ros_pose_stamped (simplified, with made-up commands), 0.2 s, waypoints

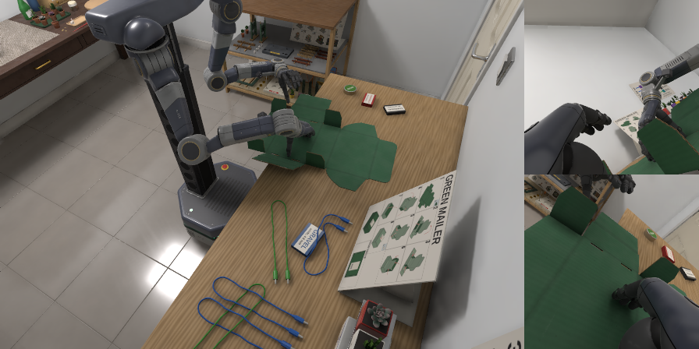R 498 -41 15, 1 3 -100, 5 100 3, 96, tips 15 -12 122, 21 106 124, 4 106 126, -13 107 122, -28 104 102. L 372 172 61, 62 -67 -42, -28 31 -91, 96, tips 15 12 123, 21 -106 124, 4 -106 125, -13 -107 122, -28 -104 102. Base. Camera 810 -815 848, -33 54 -77, 88 47 -5
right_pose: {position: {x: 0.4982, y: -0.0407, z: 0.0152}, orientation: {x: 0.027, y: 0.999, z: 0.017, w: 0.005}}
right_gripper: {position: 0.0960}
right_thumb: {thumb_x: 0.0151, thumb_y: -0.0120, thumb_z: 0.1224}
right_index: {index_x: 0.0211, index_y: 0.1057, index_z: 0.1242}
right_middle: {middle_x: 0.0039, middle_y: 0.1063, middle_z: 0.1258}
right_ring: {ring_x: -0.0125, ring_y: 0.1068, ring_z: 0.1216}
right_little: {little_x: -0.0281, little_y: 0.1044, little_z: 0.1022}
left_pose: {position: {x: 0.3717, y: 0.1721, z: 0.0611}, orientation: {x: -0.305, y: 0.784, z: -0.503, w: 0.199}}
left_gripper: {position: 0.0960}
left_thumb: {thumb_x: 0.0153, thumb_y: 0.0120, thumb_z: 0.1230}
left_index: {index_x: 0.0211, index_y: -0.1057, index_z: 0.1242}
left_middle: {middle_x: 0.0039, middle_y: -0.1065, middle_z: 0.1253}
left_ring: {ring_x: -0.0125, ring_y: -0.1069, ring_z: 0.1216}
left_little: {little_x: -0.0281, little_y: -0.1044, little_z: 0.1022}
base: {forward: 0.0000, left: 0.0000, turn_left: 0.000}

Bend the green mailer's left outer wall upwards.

right_pose: {position: {x: 0.4976, y: -0.0415, z: 0.0024}, orientation: {x: 0.031, y: 1.000, z: 0.001, w: -0.002}}
right_gripper: {position: 0.0880}
right_thumb: {thumb_x: 0.0159, thumb_y: -0.0078, thumb_z: 0.1234}
right_index: {index_x: 0.0211, index_y: 0.1056, index_z: 0.1243}
right_middle: {middle_x: 0.0019, middle_y: 0.1017, middle_z: 0.1279}
right_ring: {ring_x: -0.0126, ring_y: 0.1067, ring_z: 0.1216}
right_little: {little_x: -0.0282, little_y: 0.1043, little_z: 0.1022}
left_pose: {position: {x: 0.3920, y: 0.1686, z: 0.0421}, orientation: {x: -0.306, y: 0.781, z: -0.506, w: 0.199}}
left_thumb: {thumb_x: 0.0151, thumb_y: 0.0120, thumb_z: 0.1234}
left_index: {index_x: 0.0211, index_y: -0.1056, index_z: 0.1242}
left_middle: {middle_x: 0.0041, middle_y: -0.1062, middle_z: 0.1252}
left_ring: {ring_x: -0.0126, ring_y: -0.1069, ring_z: 0.1215}
base: {forward: -0.0001, left: -0.0002, turn_left: 0.000}
